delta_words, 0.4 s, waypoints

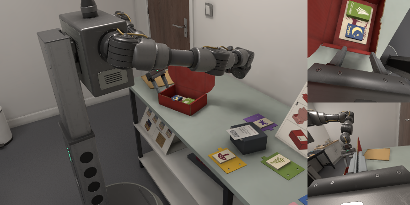R 223 553 1407, -74 0 68, 68 4 74, 2. L -7 728 1472, 37 86 -34, -68 0 -73, 66. Base. Camera 809, -4 48 87, 100 8 0

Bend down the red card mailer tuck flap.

R left 3 near 3 tipaway 5 tipright 4 close 2 L down 5 tipaway 0 B500500500
